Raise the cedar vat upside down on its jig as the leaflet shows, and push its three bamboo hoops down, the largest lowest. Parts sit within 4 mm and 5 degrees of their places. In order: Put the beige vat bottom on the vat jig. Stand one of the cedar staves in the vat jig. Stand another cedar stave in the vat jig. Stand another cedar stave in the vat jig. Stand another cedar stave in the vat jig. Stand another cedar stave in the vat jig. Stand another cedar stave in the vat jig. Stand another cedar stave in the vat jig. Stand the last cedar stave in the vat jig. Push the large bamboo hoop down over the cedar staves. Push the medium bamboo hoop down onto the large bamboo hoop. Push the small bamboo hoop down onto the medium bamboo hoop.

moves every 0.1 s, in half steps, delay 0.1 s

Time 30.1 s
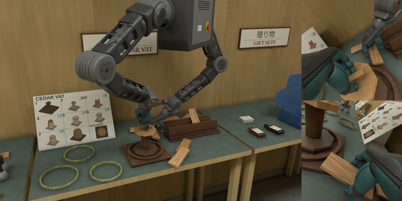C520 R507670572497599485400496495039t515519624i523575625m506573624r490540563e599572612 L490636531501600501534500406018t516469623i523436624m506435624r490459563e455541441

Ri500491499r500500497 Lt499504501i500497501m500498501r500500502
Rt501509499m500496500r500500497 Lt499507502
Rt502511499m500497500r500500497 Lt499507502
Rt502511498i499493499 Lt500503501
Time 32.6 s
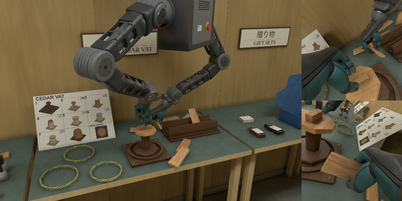C520 R507656572497599485400496495009t515534623i524558624m506559624r490543555e604568616 L489629532503600501538500408026t515474624i523433626m506433625r490460566e454538440

R501480502 L468480537502468486500
R501474502 L460474546502460483500
R497472500 L457472549503458480500
R493476500494506499500 L453470551503456480500
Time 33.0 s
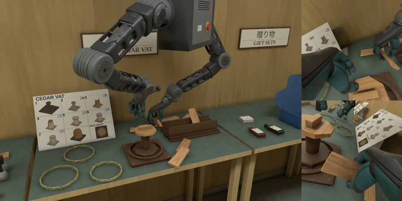C520 R507651572497599485400496495009t515534623i524558624m506559624r490543555e606567618 L482624540514599505560495420026t515474624i523432626m506433625r490460566e452540442

R487482500487514500500 L452472552503454480500e482516529
R474482500477524500500 L453472551501454479500
R465478497467532500500 L453470551501454479500
R453476498460540501500 L453470551503454480500
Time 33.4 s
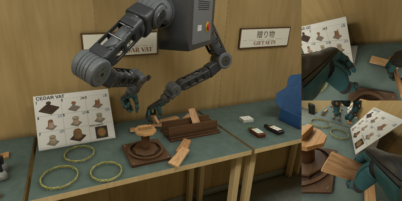C520 R502647571494596471401497510009t515534623i524558624m506559624r490543555e606567615 L473618551526596513581486443026t515474624i523432626m506433625r490460566e449543448

R452478497459542499500t502507498m500493497 L455472550501456482500
R449482496459544499500 L457476546501460482500
R446484496457544500500 L462476542501464484500
R448486495457544500500 L472482529501472489500
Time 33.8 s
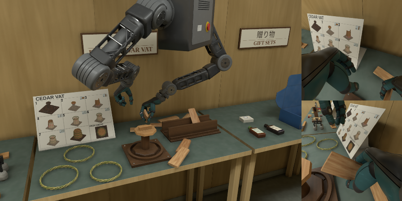C520 R492643570482584448408505539009t515534623i524558624m507559624r490543555e604569607 L465613561533592522591475468026t515474624i523432626m506433625r490460566e447548455

R448488495458542502500 L481488522501480492500
R448488492457542500500 L490494510
R448488492459542499500
R450488493462542499500
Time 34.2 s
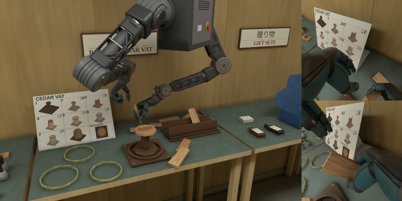C520 R480640568464566434424520561009t515534623i524558624m507559624r490543555e600571595 L462611564534590526593471476026t515474624i523432626m506433625r490460566e447549457

R455492491464540500500
R465494494472530499500
R476496496480520500500e485502471
Re493502490
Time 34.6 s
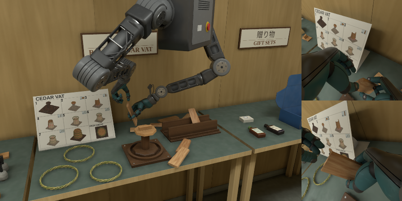C520 R472638566449551431439535571009t515534623i524558624m507559624r490543555e595572584 L462611564534590526593472476026t515474624i523432626m506433625r490460566e447549457

R497498500497504500500
hold
hold
hold
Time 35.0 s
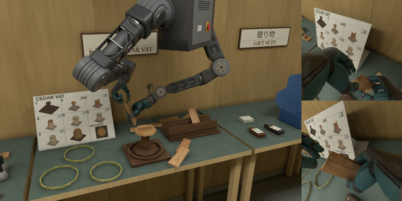C520 R472638566448551431440535572009t515534623i524558624m507559624r490543555e595572583 L462611564534590526593472476026t515474624i523432626m506433625r490460566e447549457

L497496500
Ri500500501 L496492498
L494484495
L492480493e491484495
Rt502507499i499497499 L492482493e491486495
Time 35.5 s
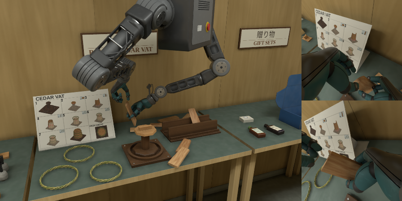C520 R472638566448551431440535572010t515534623i524559625m507559624r490543555e595572583 L462609563534590526593472476026t515474624i523432626m506433625r490460566e446548456

L495488496e495490496
L499494498502506503500e498492494
L500498497505514509500
Ri500499500 L502502496508526517500
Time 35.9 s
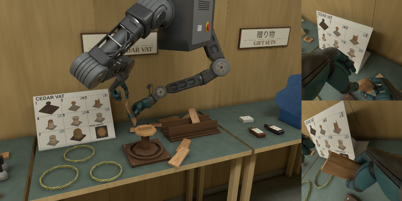C520 R472638566448551431440535572009t515534624i523558625m507559624r490543555e595572583 L461607563533591526593473473026t515474624i523432626m506433625r490460566e445545455

L504502495511536521500
L504504492514544525500
L504504492515548529500
L504504492515550529500
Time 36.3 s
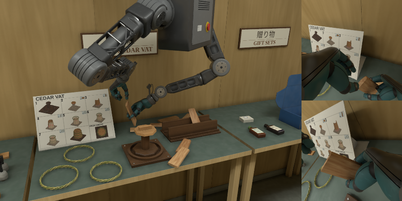C520 R472638566448551431440535572009t515534624i524558625m507559624r490543555e595572583 L461607561526593525585490448026t515474624i523432626m506433625r490460566e446540449

L504504492515550529500
L503504490516550528500
L504504492516548528500
L504504492515548529500
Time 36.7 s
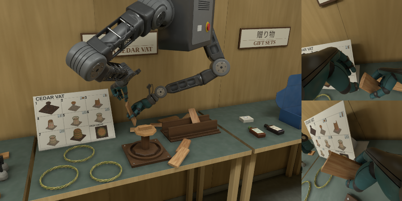C520 R472638566448551431440535572009t515534624i524558625m507559624r490543555e595572583 L461608560514595528558515420026t515474624i523432626m506433625r490460566e447534443

L504504492515548529500
L503504490515550529500
L501506492516550528500
L501504492516550528500
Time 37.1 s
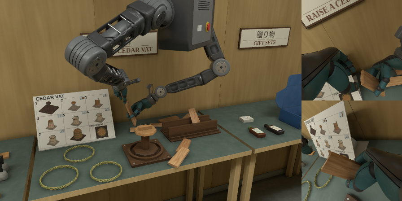C520 R472638566448551431440535572009t515534624i524558625m507559624r490543555e595572583 L461609558505594535523533408026t515474624i523432626m506433625r490460566e448530440

L503504490515548529500
L503504490515548529500
L502506493515550529500
L503506490514550527500
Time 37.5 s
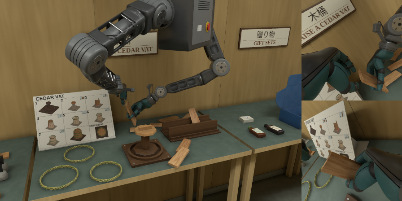C520 R472638566448551431440535572009t515534624i524558625m507559624r490543555e595572583 L462610557500590543483543411026t515474624i523432626m506433625r490460566e451531438

L500506490514548527500e524520492
L500506490515548529500e519520498
L503506490515550529500
L501504492515550529500
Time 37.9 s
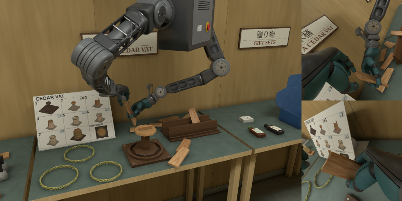C520 R472638566448551431440535572009t515534624i524558625m507559624r490543555e595571583 L462611555498586551450544425026t515474624i523432626m506433625r490460566e454534437

L498506491515550529500
R498496501507496502500 L498506491515548529500
R497492500515492503500 L501506492515548529500
R494486499528484504500 L500506490514550527500
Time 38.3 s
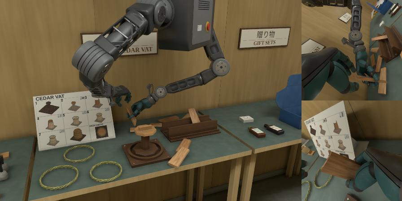C520 R472637567450554433437531572009t515534624i524558625m507559624r490543555e595571583 L462612553501579561418535456026t515474624i523432626m506433625r490460566e453536440

R493484498539478505500 L500506490514550527500
R488484501545474506500 L500504493514548527500
R487490500543476507500 L500506493512542526500
R487496500535480506500 L499504496510532520500
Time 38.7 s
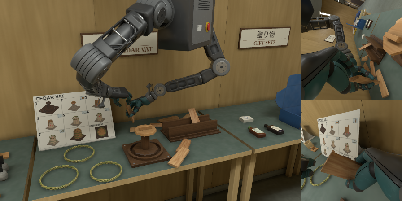C520 R470635567457568441427512567009t515534624i524558625m507559624r490543555e594572583 L462613552507574567404523485026t515474624i523432626m506433625r490460566e450539443

R492500499522486503500 L499502496505522514500
R496500501511494501500 L499502498502512506500
hold
hold
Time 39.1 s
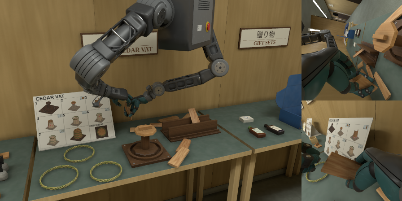C520 R469635567460575448421500562009t515534624i524558625m507559624r490543555e593572583 L462613552511572568401515500026t515474624i523432626m506433625r490460566e449539445

R500500500500500500500
hold
L502500503
L506502508500498500500
L509506515501496502500
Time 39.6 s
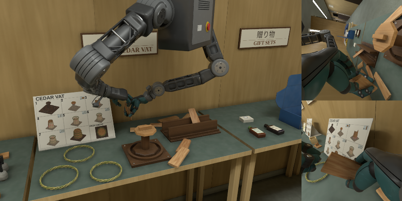C520 R469635567460575448421500562009t515534624i524558625m507559624r490543555e593572583 L462613552511572568401515499026t515474624i523432626m506433625r490460566e449540445

L513512523501494502500
L512516526
R500500500 L508518524
L503516518t500495500i500505500m500505500
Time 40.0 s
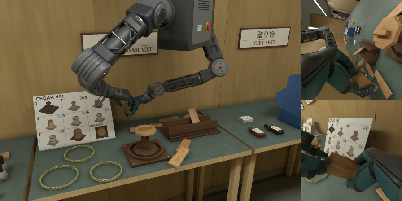C520 R469635567460575448421500562009t515534624i524558625m507559624r490543555e593572583 L465616557508572569401515497026t515474624i523432626m506433625r490460566e450544448

L500512513
L500508507t500498500i500501500m500501500
Lt500493498i500504499m500503499r500500499
Lt500500499i500501500m501500500r500501500
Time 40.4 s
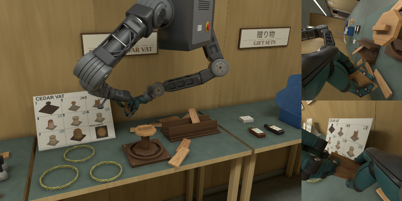C520 R469635567460575448421500562009t515534624i524558625m507559624r490543555e593572583 L465618559508572569401515497019t515470624i523436626m506436625r490460566e450545449

Lt500495499i500504499m500503499r500500499
Rt503507498i500500499 Lt501489497i499506498m500505498r500500497
Lt502481494i499509497m499509497
Rt503509497i500499500m499491496 Lt502481493i499509497m499508497r500500497
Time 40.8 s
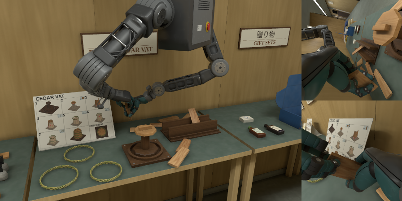C520 R469635567460575448421500562009t516534624i524558624m507559624r490543555e593572583 L465618559508572569401514497009t515464623i523441624m506440624r490460564e450545449

R500500500 Lt502481493i499510497m499509497r500500497
Li498510497
Lm500509496r500500497
Lt503480492i498510496m500509496r500499497
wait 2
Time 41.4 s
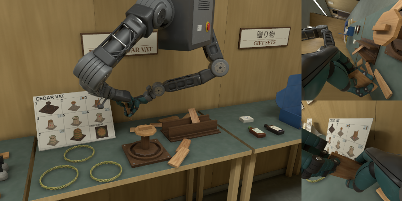C520 R469635567460575448421500562008t516534624i524558625m506558624r490543555e593572583 L465618559508572569401515497008t515464623i523441625m506441624r490459557e450545449

Rt501504499m500496499 Lr500499498
Rt500501500i500501500m500499500
Rt500498500i500502500m500502500
Rt500496500i500505500m500504500
Rt500489500i501512500m500511500r500499502
Rt500489500i500512500m500512500r500497506
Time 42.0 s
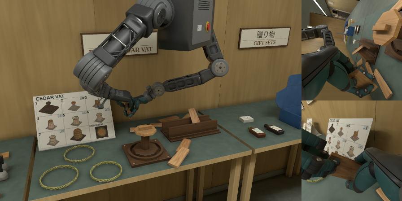C520 R469635567460575448421500562025t516527624i524567625m507566625r490543557e593572583 L465618559508572569401515497008t515463623i523441625m506441624r490458556e450545449

Rt500493500i500507500m500508500r500497507
Rr500498506
R502496503t500496500i500504500m500504500r500500505
R505490506
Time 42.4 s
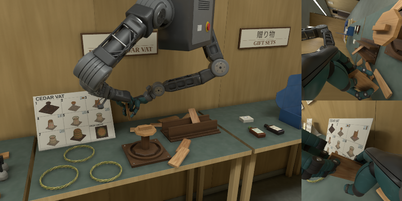C520 R469635567460575448421500562035t515521624i524572625m507572625r490540564e593572583 L465618559508572569401514497007t515463623i523441625m506441624r490458556e450545449

R511480514
R517468522
R523460530t500499501
R524458532m500500501
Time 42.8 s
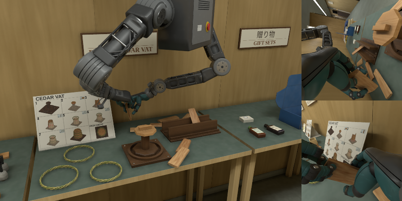C520 R472629571460575448421500562042t515518624i524575625m507576625r490541566e598571586 L465618559508572569401515497008t515463623i523441625m506441624r490458556e450545449

R525468529502500499500t500488500i500512500m500513500e529492528 L501502494503496498500
R525490529504502495500t500487500i500514501m499517500e523492523 L503504485508490497500
R535512536507506490500i499511500m500512500e524490524 L513506467517482492500
R549524553512510486500m500503500e532482516 L521508451529472488500
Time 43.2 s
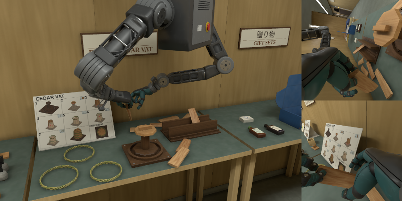C520 R477626577461578451422501563068t515506625i524588626m506591625r490541566e603569592 L466618556506568573402518491007t515463623i523441624m506441624r490458556e453544445

R565532568515514483500m500498500e541476504 L527516436536464485500
R574534577517516482500 L529518430539458485500
R578538581519516478500 L525516430536456485500
R579538583519516478500 L518514438531458484500
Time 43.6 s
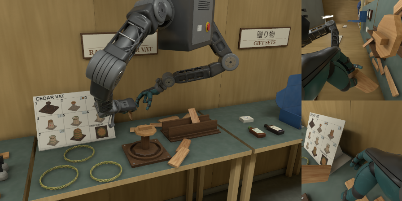C520 R492633593468587463429503570069t515505625i523589625m506589625r490541566e611564591 L471620543490548587410533472007t515463623i523441624m506441624r490458556e468542434

R577540584519516478500 L501510449513462485500
R577540584519516478500e524478489 L478500459491468485500
R575540581519516478500e518482491 L467490460469474483500
R575540581520516480500 L469484453455478481500t502481493r500499500
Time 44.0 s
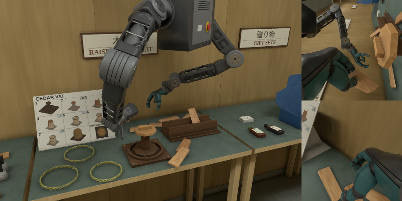C520 R510642612479596479439504579069t515505625i523589625m506589625r490541566e617559590 L466621532475556579424540448007t515463623i523441624m506441624r490458556e473535428

R575542581520516477500 L483484442447480477500
R575546581520514477500e505494504 L497484437446480476500
R570546578519514478500e506500521 L512486437447482477500
R566544573518514481500e501504514 L527490444449482479500
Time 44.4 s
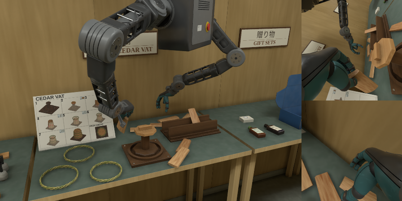C520 R524650627491599492446502584069t515505625i523589625m506589625r490541566e618558590 L466619520477581553437529428008t515463623i523441624m506441624r490457556e460513426

R552538558513512485500 L532498450450484481500e432426530
R535528536510508490500 L536504462454486483500e465460517
R523520523507506492500 L538508474459486483500e497490500
R513512513 L541516488458486482500e521524489
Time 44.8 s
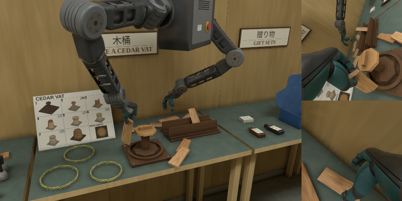C520 R532656636499600500452500588069t515505625i523589625m506589625r490541566e617558590 L473620511484596522447510416008t515464623i523441624m506441624r490457556e452504430

L543524507455484481500e543560480
L539524521459486483500e553582480
L527518525470490488500
L515512513481494492500
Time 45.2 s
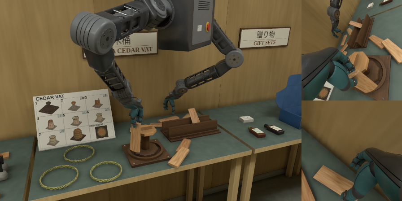C520 R533657637500600500453499588069t515505625i523589625m506589625r490541566e617559590 L481625512494600495456493411008t515464623i523441624m506441624r490457556e461517426

hold
hold
hold
L500500500
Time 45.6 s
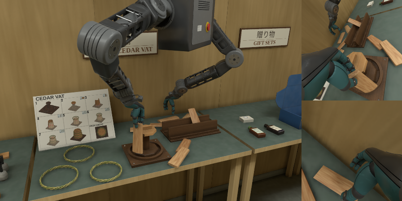C520 R533657637500600500453500588069t515505625i523589625m506589625r490541566e617559590 L482625513496599491457490410008t515464623i523441624m506441624r490457556e462520426

R500504500 L501500502
R498516497 L501504504t501480492i499510497
R495532496499500498500 L502508509502500499500
R494550495e477522516 L504512512
R493556498499498498500e478522530 L506514518503500500500
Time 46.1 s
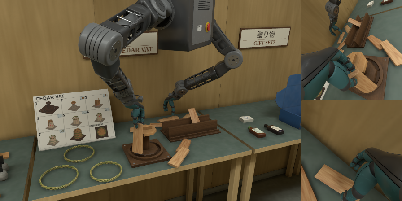C520 R532662636500600500453500588069t515505625i523589625m506589625r490541566e614562591 L482627514496600492457491410007t515463623i524441625m506441624r490457556e464523426

R497548500e480518523 L508516517503500500500
R499534498e483514508 L506516511
R500518497 L501512504
L500506503
